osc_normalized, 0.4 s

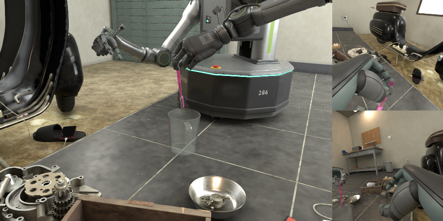R 636 105 326, -35 75 -57, 62 64 45, 27, tips 18 24 148, 18 87 149, 8 52 88, -11 48 78, -26 46 71. L 439 400 327, 29 -62 -73, -92 -40 -3, 0, tips 18 -46 147, 28 -64 149, 6 -63 148, -12 -51 66, -26 -49 61. Camera 712 1261 485, -24 -91 -34, -97 26 1

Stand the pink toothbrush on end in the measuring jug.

[0.000, 0.000, 0.000, 0.000, 0.000, 0.000, 0.52, 0.000, 0.000, 0.000, 0.000, 0.000, 0.000, 0.000, 0.000, 0.000, 0.000, 0.000, 0.000, 0.000, 0.000, 0.000, -0.021, -0.020, -0.092, 0.025, -0.006, -0.055, 1.00, 0.000, 0.000, 0.000, 0.000, 0.000, 0.000, 0.000, 0.000, 0.000, 0.000, 0.000, 0.000, 0.000, 0.000, 0.000]
